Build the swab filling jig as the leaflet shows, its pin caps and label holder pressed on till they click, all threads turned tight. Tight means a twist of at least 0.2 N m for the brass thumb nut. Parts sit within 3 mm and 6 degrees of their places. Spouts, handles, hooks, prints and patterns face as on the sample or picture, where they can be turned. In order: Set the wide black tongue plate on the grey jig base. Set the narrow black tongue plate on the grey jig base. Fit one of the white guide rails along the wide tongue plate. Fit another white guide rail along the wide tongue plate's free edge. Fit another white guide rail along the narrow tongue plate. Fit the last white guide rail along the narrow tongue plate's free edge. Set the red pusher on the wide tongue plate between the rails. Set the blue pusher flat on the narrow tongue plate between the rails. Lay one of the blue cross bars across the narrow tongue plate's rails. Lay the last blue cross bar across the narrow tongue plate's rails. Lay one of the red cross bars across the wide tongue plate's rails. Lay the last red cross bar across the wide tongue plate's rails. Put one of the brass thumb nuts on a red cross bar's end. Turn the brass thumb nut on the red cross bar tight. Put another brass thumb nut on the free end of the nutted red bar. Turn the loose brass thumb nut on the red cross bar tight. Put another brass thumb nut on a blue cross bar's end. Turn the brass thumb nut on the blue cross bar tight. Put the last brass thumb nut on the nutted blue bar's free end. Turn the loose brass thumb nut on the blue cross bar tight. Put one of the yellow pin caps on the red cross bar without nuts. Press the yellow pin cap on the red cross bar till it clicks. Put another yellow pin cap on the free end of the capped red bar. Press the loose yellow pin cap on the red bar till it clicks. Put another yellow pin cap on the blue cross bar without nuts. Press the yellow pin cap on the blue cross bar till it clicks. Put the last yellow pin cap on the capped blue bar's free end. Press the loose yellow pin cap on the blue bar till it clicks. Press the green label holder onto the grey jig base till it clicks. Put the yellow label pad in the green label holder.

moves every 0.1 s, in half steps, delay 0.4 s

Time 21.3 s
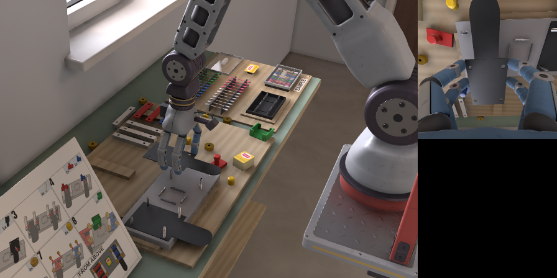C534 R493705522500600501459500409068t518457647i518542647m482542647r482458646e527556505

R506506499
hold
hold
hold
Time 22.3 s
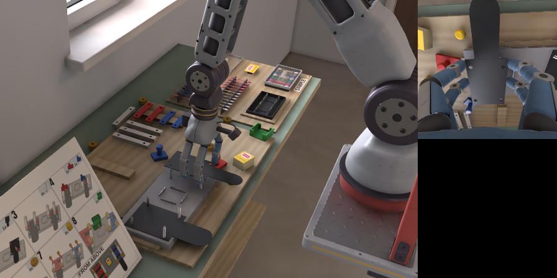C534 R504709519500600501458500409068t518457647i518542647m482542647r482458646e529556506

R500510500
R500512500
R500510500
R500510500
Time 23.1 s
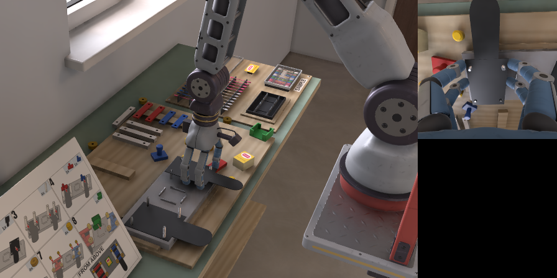C534 R504714519500600500459500409068t518457647i518542647m482542647r482458646e526559508

hold
R500502500
hold
hold
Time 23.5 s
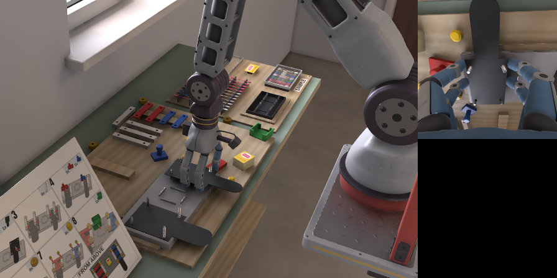C534 R504716519500600501459500409068t518457647i518542647m482542647r482458646e525561508

Rt500502500i500497500m500496500r500504500
Rt500499500i500499500m500500501r500500501
Ri500501500m500501500r500499500
Rt500499500i500501500
Rt500499500i500502500m500501500r500499500
Rm500502500r500499500
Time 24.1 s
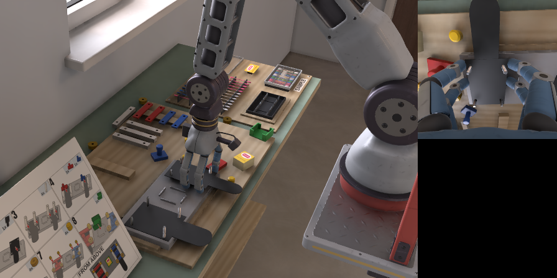C534 R504717520500600500459500409069t518457647i518542647m482542647r482458646e524561509

Rt500495500i500506500m500505500r500495500
Rt500495500i500508500m500506500r500494500
Ri500506500
hold
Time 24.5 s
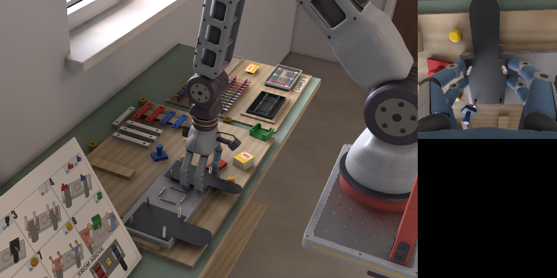C534 R504717520500600500459500409071t518455647i518543647m482543647r482456647e524561509

hold
hold
hold
hold
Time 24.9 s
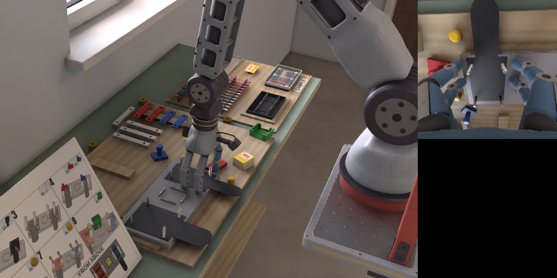C534 R504717519500600500459500409083t518451647i518550647m482549647r482451647e524561509

R500478500
R499458502t500499500i500501500m500502500r500499500
R490452510501490498500t500495500i500504500m500505500r500496500
R478460523504478498500t500492500i500508500m500508500r500492500
R456466545509458494500t500490500i500510500m500510500r500490500
R438474563513440492500t500489500i500511500m500511500r500489500
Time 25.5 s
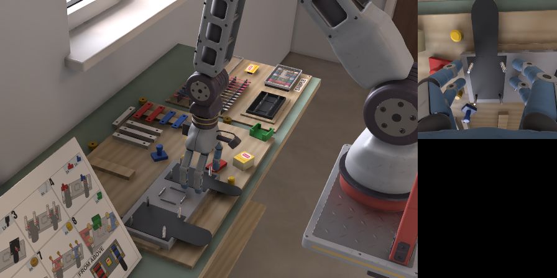C534 R504714519500600501459500409084t518450647i518550647m482549647r482450647e525560508

R422484577514426488500t500490500i500511500m500511500r500489500
R419488584515420484500
R417494588514418481500
R415498586514418478500t500499500
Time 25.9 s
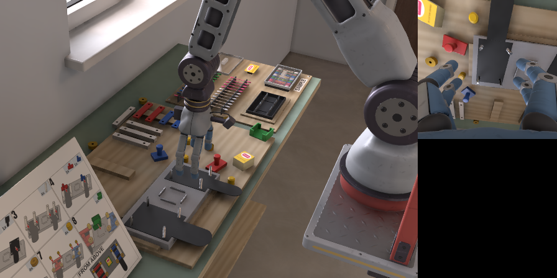C534 R498706526502600505479505402102t518441647i518559647m482559647r482441647e530555506

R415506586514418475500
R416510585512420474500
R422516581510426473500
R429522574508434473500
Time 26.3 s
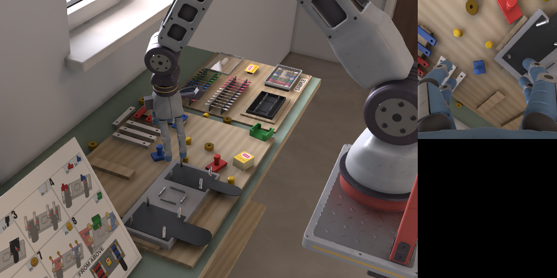C534 R482703544507598517536513408120t518432647i518568647m482568647r482432647e524561509

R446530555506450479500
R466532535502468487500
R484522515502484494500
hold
